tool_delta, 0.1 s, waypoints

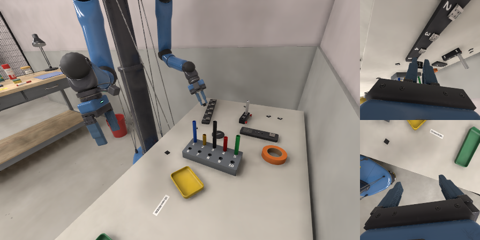R -267 296 437, 18 97 -17, -1 -17 -99, 94. L 99 407 846, 31 77 -55, 94 -35 4, 17. Base. Camera 486, -5 52 85, 100 9 0

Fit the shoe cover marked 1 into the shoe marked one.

R500500500 L545515476488515577483 B501500500
